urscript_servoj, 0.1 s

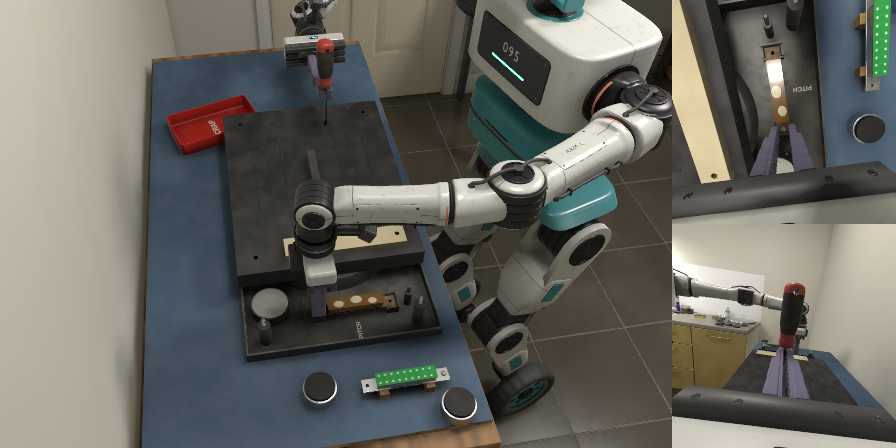R joints 101 81 -118 109 7 48 -110, 447 -183 225, 27 96 -6, 96 -27 0, 5. L joints 90 14 -95 43 -86 87 -167, 629 175 51, 0 0 -100, 27 96 0, 19. Torso joints 365. Base. Camera 901 807 1020, -30 -61 -74, -90 43 1
servoj([1.7555, 1.4211, -2.0645, 1.8958, 0.1266, 0.8390, -1.9275]) # right
rq_move(245) # right
servoj([1.5704, 0.2509, -1.6612, 0.7430, -1.5038, 1.5104, -2.9229]) # left
rq_move(217) # left
set_torso([0.365])
set_base([0.000, 0.000, 0.0000])

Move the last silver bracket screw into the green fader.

rq_move(255) # right
servoj([1.5620, 0.2495, -1.6630, 0.7399, -1.5063, 1.5022, -2.9241]) # left
rq_move(223) # left
set_base([0.000, 0.000, -0.0001])
